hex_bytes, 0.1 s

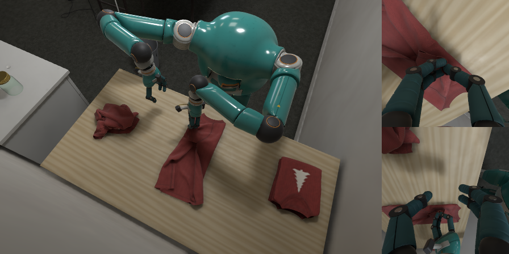R -137 808 565, 13 99 -5, 43 -1 90, 51, tips 0 -35 145, 12 34 147, -12 34 147. L 13 894 460, -10 97 -21, -23 18 96, 0, tips 0 5 143, 12 -6 145, -12 -7 146. Base. Camera 950, 1 90 44, 100 -1 0

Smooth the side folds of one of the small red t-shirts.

80080080080080080098B80080080080080080080080080080880B803800800800FFF800800800800800800800800800800800800
